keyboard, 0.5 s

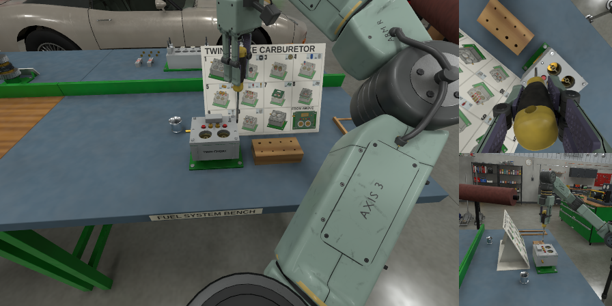R 22 199 474, 0 100 0, -69 0 -72, 30. Base. Head 13 45. Camera 1333, 0 70 71, 100 0 0

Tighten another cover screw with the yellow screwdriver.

> a4 w20 q60 x8
